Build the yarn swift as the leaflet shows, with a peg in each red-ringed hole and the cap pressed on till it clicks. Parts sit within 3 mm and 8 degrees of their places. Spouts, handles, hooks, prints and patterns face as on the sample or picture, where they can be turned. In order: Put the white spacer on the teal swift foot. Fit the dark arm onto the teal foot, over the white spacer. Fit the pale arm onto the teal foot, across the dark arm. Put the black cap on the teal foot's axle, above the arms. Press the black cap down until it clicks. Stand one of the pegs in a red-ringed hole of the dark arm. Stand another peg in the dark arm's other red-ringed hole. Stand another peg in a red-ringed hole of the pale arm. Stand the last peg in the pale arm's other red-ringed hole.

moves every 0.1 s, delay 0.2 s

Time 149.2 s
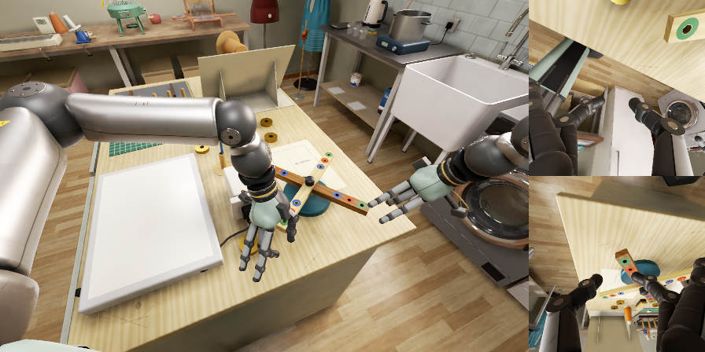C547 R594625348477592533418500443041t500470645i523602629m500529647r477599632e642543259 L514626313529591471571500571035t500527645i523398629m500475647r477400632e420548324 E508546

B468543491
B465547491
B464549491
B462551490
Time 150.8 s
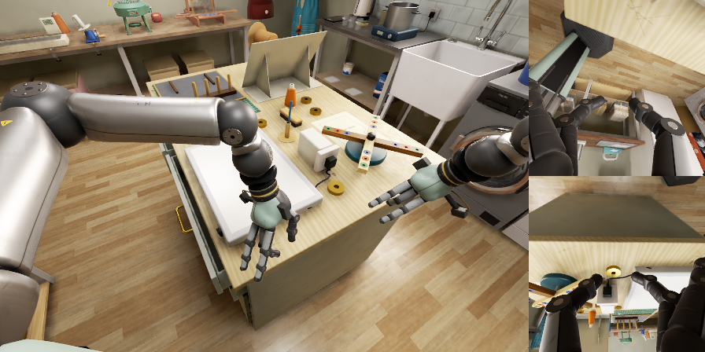C547 R595625348477592533418500443041t500470645i523602629m500529647r477599632e644543260 L514626313529591471571500571035t500527645i523398629m500475647r477400632e423548325 E508546

B467544491
B469542492
B471539492
B474534493
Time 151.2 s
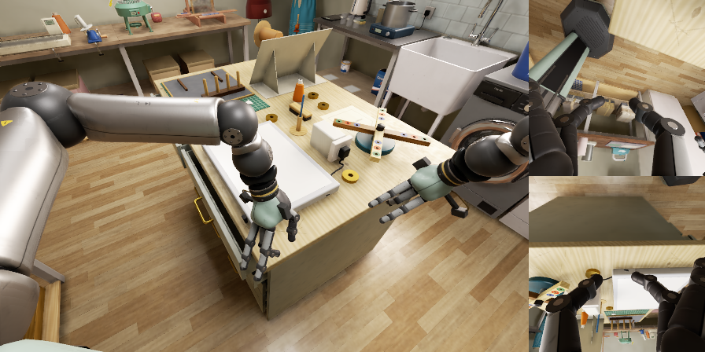C547 R595625349477592533418500443041t500470645i523602629m500529647r477599632e644543260 L514626313529591471571500571035t500527645i523398629m500475647r477400632e422548325 E508546

B478529494
B481525495
B485520496
B488515497
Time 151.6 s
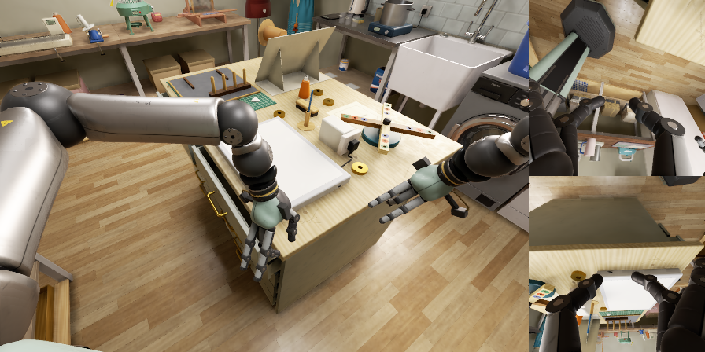C547 R595625349477592533418500443041t500470645i523602629m500529647r477599632e643543260 L515626313529591471571499571035t500527645i523398629m500475647r477400632e422548325 E508546

B492511498
B496506499
hold
hold
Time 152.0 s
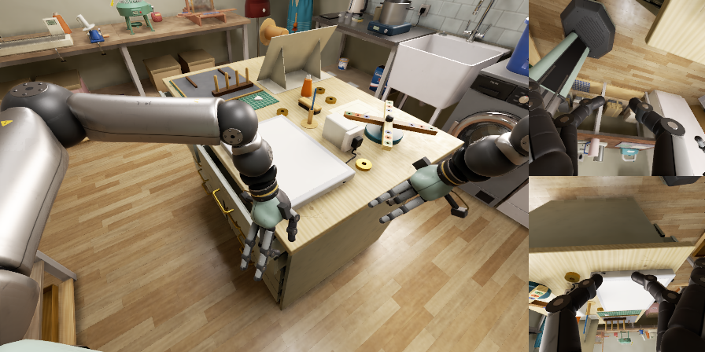C547 R595625349477592533418500443041t500470645i523602629m500529647r477599632e642543259 L515626313529591471571500571035t500527645i523398629m500475647r477400632e420548324 E508546

hold
hold
hold
hold
